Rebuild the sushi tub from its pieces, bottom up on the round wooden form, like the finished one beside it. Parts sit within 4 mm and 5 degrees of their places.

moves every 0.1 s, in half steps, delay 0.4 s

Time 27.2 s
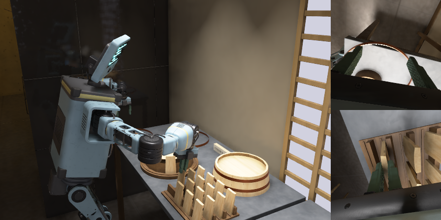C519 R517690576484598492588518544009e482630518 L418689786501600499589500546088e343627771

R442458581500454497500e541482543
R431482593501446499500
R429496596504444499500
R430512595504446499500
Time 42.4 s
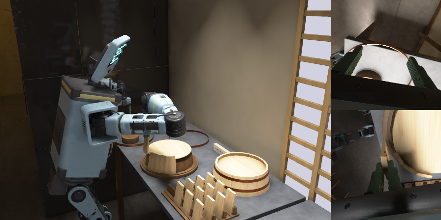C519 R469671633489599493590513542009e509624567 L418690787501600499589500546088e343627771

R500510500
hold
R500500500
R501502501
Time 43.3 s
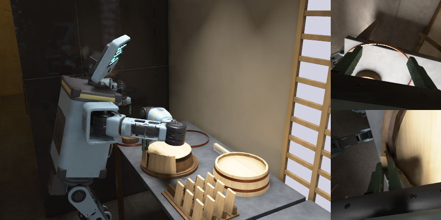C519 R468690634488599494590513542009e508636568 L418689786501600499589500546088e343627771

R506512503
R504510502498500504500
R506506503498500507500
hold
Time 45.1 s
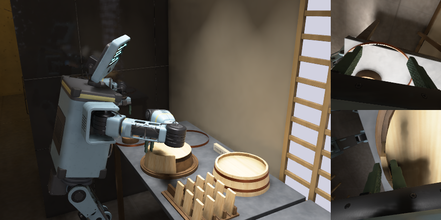C519 R472693636484599493590517541019e508638568 L418690786501600499589500546088e343627771

R549480412500498500500e473480393
R552500395500498500503
R553508388
R553510388
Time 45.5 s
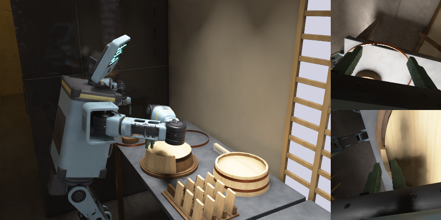C519 R474686634484599493590517541019e508633565 L418690787501600499589500546088e343627771

R553508388497498500500
R553508391497498500503
R555508389
R553510388500498500500
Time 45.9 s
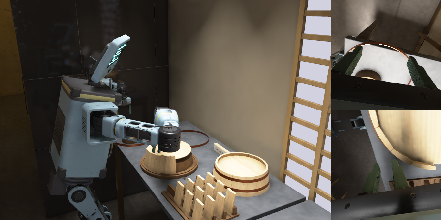C519 R485684613484599493589517542023e499631540 L418690786501600499589500546088e343627771

R553508388
R553508391500498500503
R552508395497498500500
R547508402497498500500
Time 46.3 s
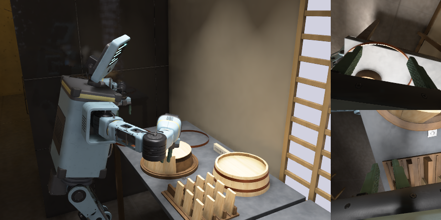C519 R497686589484598493589518542026e484629519 L418690786501600499589500546088e343627771

R537506423
R525504448
R513502476
R504500493
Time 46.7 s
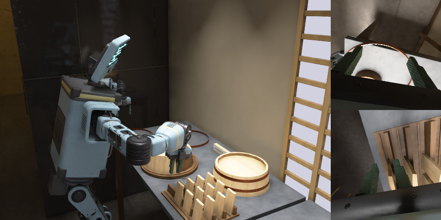C519 R508688565484598493588518543029e470627509 L418689786501600499589500546088e343627771

hold
hold
R497514500
R496530498
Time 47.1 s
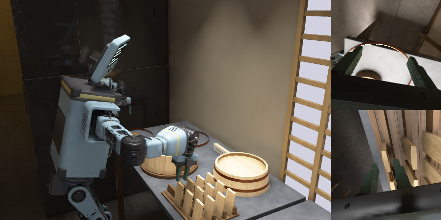C519 R514689553484598492588518544029e466626506 L418689786501600499589500546088e343627771

R494536497500498500500
R496530498500498500471
R497518500
hold
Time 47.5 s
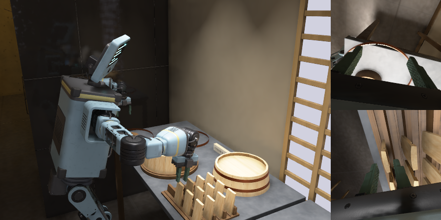C519 R514691553484598492588518544029e466626506 L418689786501600499589500546088e343627771

hold
hold
hold
R500496500
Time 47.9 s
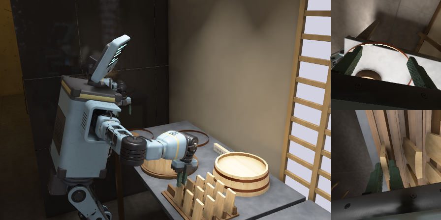C519 R513696553484598492588518545010e466627506 L418689786501600499589500546088e343627771

R500472500
R501442499
R500412500
R498394504
R490390521500504500500
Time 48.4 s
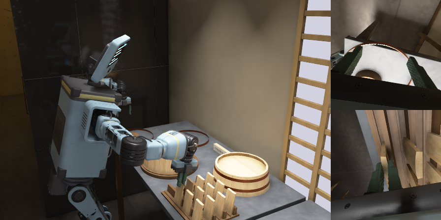C519 R513696553484598491588519545009e466627506 L418690786501600499589500546088e343627771

R478400543500506500500
R462430576500510500500
R448462599501512499500
R442486610501514499500e553500532
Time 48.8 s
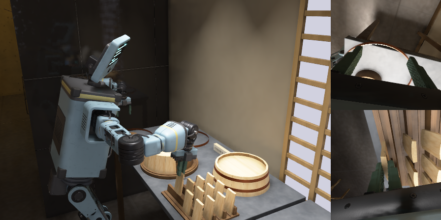C519 R513678553484598492588518545009e465625505 L418689786501600499589500546088e343627771

R441498615501514499500e560494542
R442502616501514499500
R441504617503516500500
R441504617503516500500
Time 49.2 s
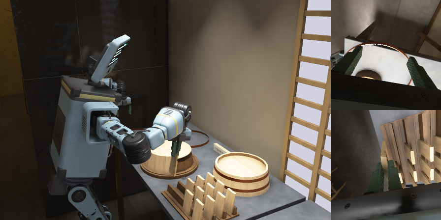C519 R506662567485599493591517539009e471625509 L418690786501600499589500546088e343627771

R439504616503516500500e576490594
R439502616501514499500e574486606
R441502617501514499500e569486622
R439502619503516500500e559486629
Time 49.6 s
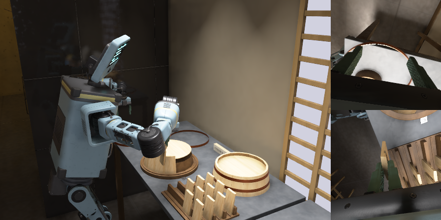C519 R493662592486599495595515529009e485624521 L418689786501600499589500546088e343627771

R441504617501516501500e548486634
R441508615501514499500
R444520609501514499500
R456546587503512500500
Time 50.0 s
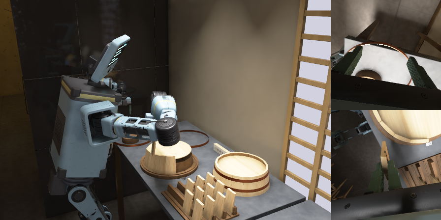C519 R481662616487599496597513518009e501621543 L418689786501600499589500546088e343627771

R469574560501508501500
R484590532
R494594511e500548511
R499580501
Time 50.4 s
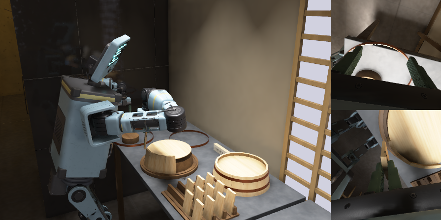C519 R468664640488599498599512508009e509619572 L418690786501600499589500546088e343627771

R500558500
R500530500
R500510500
hold
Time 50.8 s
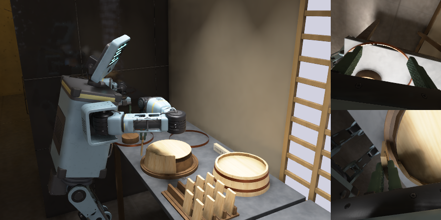C519 R464682648487599498599513504009e509628582 L418690786501600499589500546088e343627771

hold
R508502500
R517506500
R520508500
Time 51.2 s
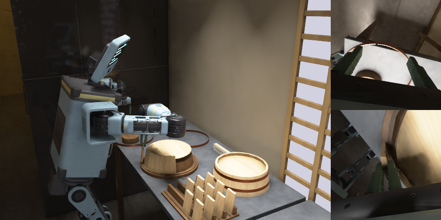C519 R464689648488599499599512504009e509632582 L418689786501600499589500546088e343627771

R518508502
R511510503
R504514502
R503510500500502506500
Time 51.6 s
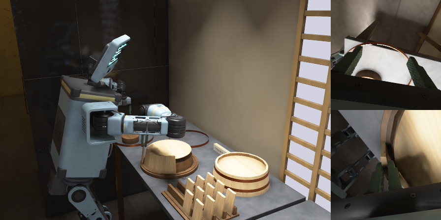C519 R466690648488599499599512504009e509633581 L418690786501600499589500546088e343627771

R506506500500502508500
R506502500500500506500
hold
hold
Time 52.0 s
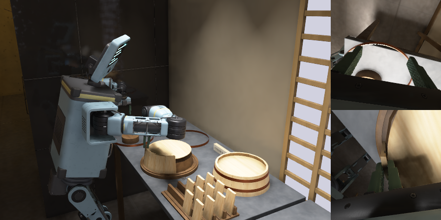C519 R468693648487599499599513504009e509634580 L418690786501600499589500546088e343627771

R500500500500500500511
hold
hold
hold
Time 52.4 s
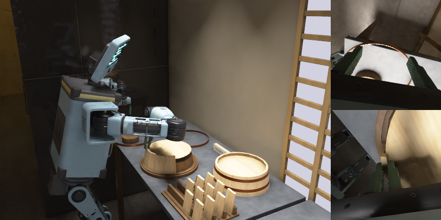C519 R469693648483599499598517504009e509635579 L418689786501600499589500546088e343627771

R500496500
R503476500
R511454495
R528450471500496500500
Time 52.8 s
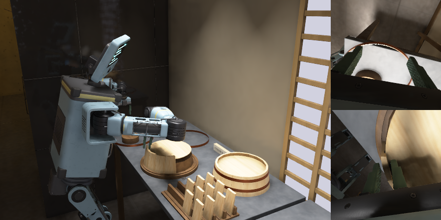C519 R469693648483599499598517504020e509635579 L418690786501600499589500546088e343627771

R544460444500492500500
R556480419500490500500
R563498401500486500503e479490385
R563508395500486500500e467494382
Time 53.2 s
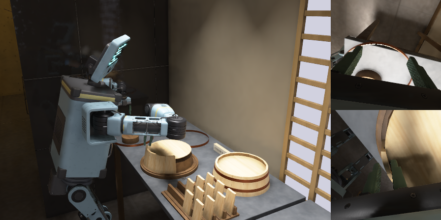C519 R471687648483599499598517504020e509633578 L418690787501600499589500546088e343627771

R565508397500486500500e459496387
R565506397500486500500
R566508395499484501500
R566508395497484500500
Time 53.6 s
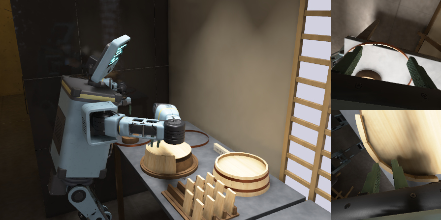C519 R483684629483599498598517513023e507629558 L418690786500600499589500546088e343627771

R566508395499486499504
R565508397500486500500
R565508397500486500505
R565506397499484499500
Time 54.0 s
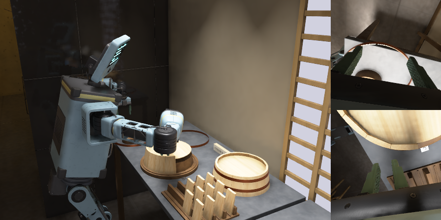C519 R497685607483598496596518523023e497629535 L418690786501600499589500546088e343627771

R565506397499484499500
R563508401499486501500
R557508409499488501500
R545504429499490499500
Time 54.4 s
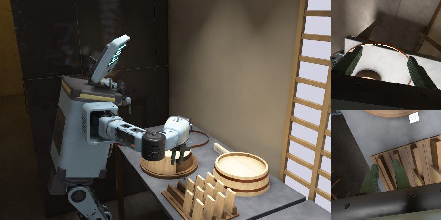C519 R511687584483598495593518533028e485629521 L418690786501600499589500546088e343627771

R531502451499492499500
R515502478
hold
R501500501
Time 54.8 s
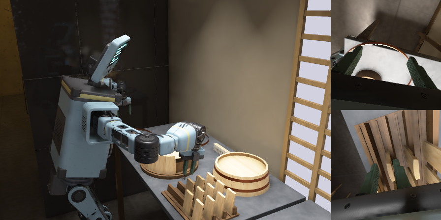C519 R524688564483598493589519542028e479628515 L418689786501600499589500546088e343627771

hold
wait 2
R497514500
R494530497
R493536496
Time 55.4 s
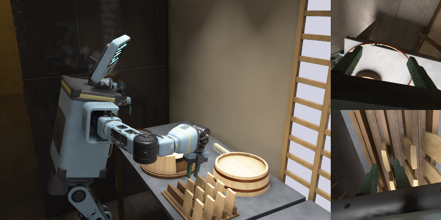C519 R527688559484598492588518544028e478628514 L418690786501600499589500546088e343627771

R494530497501500499471
R499518499
R499506499500500500500
hold
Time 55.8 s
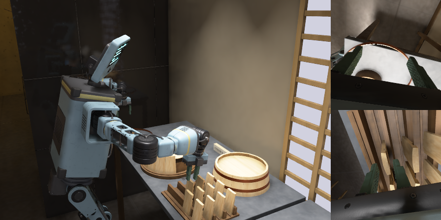C519 R526692559484598492588518544028e477629514 L418690786501600499589500546088e343627771

R500496500
R500474500
R500444500
R500412500
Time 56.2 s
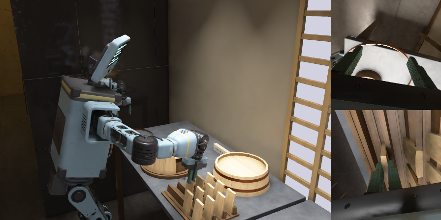C519 R526696559484598492588518544009e477629513 L418689786501600499589500546088e343627771

R498394504
R490390521500504500500e510476504
R476400542500510500500e515478513
R459422573500516500500
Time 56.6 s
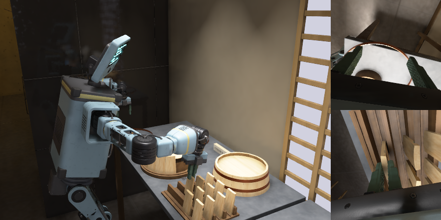C519 R526687559484598492588518544009e476628513 L418689786501600499589500546088e343627771

R444458595500520500500
R440488608500524500500
R439498610501526499500
R437502613503526500500e543490542
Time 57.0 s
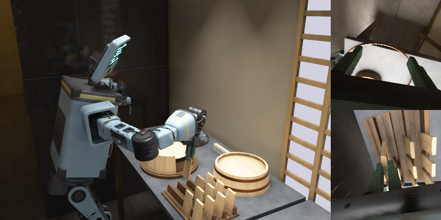C519 R522665565485599493590517540009e477625514 L418689786501600499589500546088e343627771

R435502612503526500500
R435502612501526499500
R437504613501524499500
R437504613501524499500
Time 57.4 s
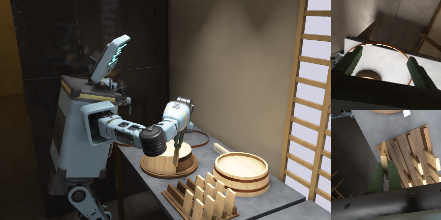C519 R509662587485599495596516523009e485623520 L418690786500600499589500546088e343627771

R437502613503526500500e550484596
R437502613503526500500e544480604
R437502613501526499500e540482611
R438502612501526499500e531484622
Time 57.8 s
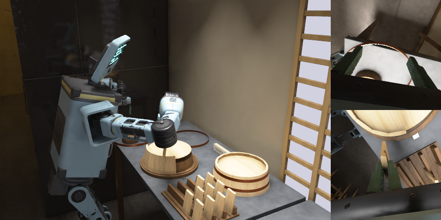C519 R496662611486599498599514505009e496621534 L418689786501600499589500546088e343627771

R437502610500526500500e523482625
R438508609501524499500e511484625
R443520602501522499500e502494617
R456544581503518500500e496514592
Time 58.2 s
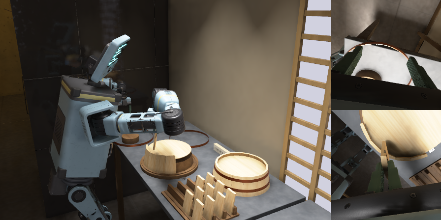C519 R482662635487599501598513486009e506617557 L418690786500600499589500546088e343627771

R470574556501514501500e497534564
R485590528
R496592510
R500578500
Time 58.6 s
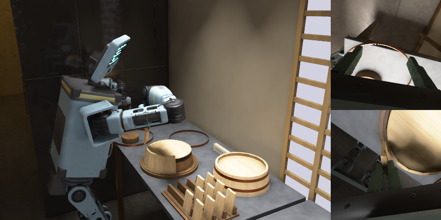C519 R469665657489599503595511470009e508614583 L418689787501600499589500546088e343627771

R501556499
R501530499
R500510500
hold
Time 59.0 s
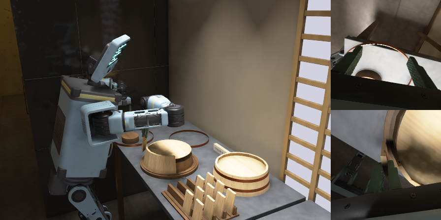C519 R466684663488599503593512466009e508623593 L418690786500600499589500546088e343627771

hold
R509502497
R517506495
R519510493500502500500
R517510495
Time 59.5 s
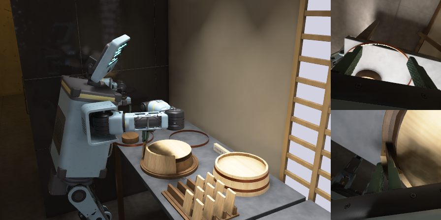C519 R466689663489599504593512466009e508628593 L418689786501600499589500546088e343627771

R511512497
R504514499501500501500
R504510499501500504500
R506506497501500507500
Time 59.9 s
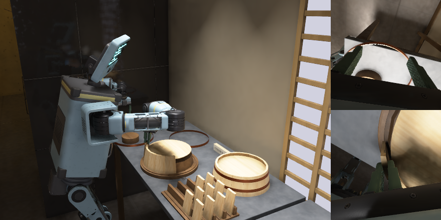C519 R469691662489599504593512465009e509628590 L418690786501600499589500546088e343627771

R504504499501500504500
R501504499
R500504500500500500500
hold
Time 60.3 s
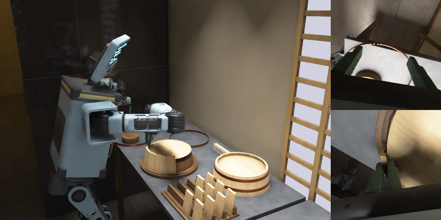C519 R471693661486599505593515465009e509630589 L418689786501600499589500546088e343627771

R500500500
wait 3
R500500500500500500511
hold
hold
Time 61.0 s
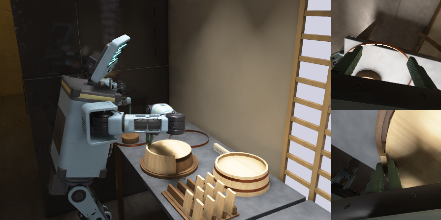C519 R471693661484599506592517465009e509631587 L418690786501600499589500546088e343627771

hold
R500498500
R504480499
R509456495
R526448469500494500500
R547458439500486500500
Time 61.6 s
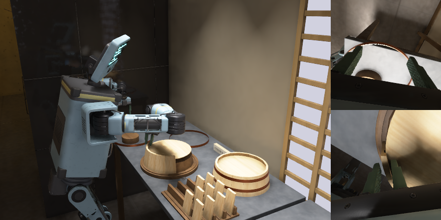C519 R471693661484599506592517465020e509631587 L418689786501600499589500546088e343627771

R564478414500478500500
R572496398500474500503e488494387
R576506391500474500500e480498384
R576508391500472500500e471500389
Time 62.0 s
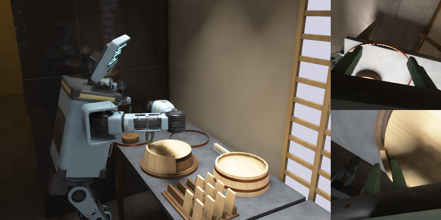C519 R474686659484599505593516467020e509627583 L418690787501600499589500546088e343627771

R576508391497472500500
R576506391499472499500
R577510390500472500500
R577508390500472500504
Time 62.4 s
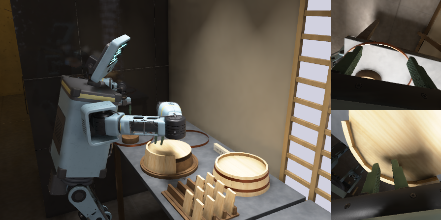C519 R489683638483599503597517484023e507626560 L418689786501600499589500546088e343627771

R576508391497472500500
R576508391497472500500e466494450
R577508393500472500500
R576506391500472500500
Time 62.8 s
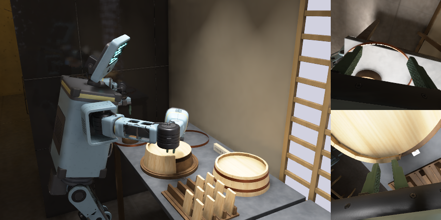C519 R505685614483599500598517504023e499627539 L418690786501600499589500546088e343627771

R575506393499472499500
R572508398499474499503
R558506419499480499500
R542504443499484499500
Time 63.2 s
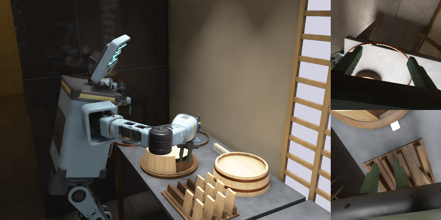C519 R522687591482598496595518524027e491627527 L418690786501600499589500546088e343627771

R523502469
hold
hold
hold
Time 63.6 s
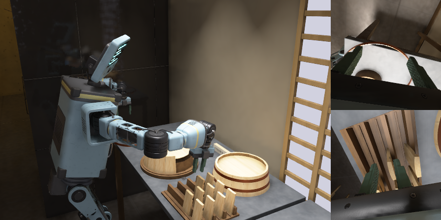C519 R536688569483598493590518540030e487627523 L418689786501600499589500546088e343627771

hold
hold
R500516500
R496530498
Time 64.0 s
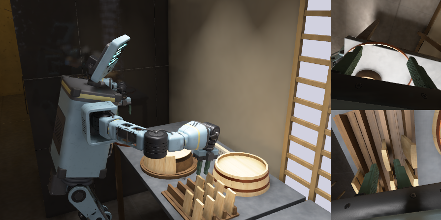C519 R539688565484598492588518544030e487628523 L418689786501600499589500546088e343627771

R494536497499498501500e501502501
R496530498500498500469
R497518500
hold
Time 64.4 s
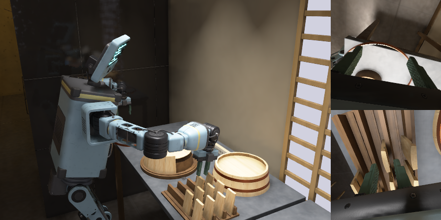C519 R539690565484598492588518544030e487628523 L418690786501600499589500546088e343627771

hold
R501496501
R501472501
R500440500
